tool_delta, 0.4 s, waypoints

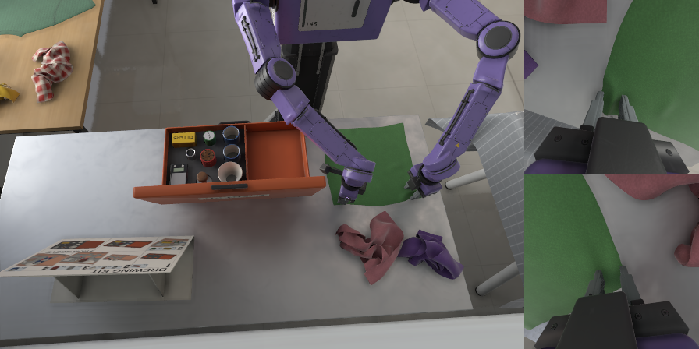R 259 1098 402, 0 100 -1, -27 -1 -96, 31. L 488 1098 418, 0 100 -1, -34 1 94, 30. Base. Camera 1111, -1 92 40, 100 1 0

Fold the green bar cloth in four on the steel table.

R501494503501500500490 L499506504500500500490
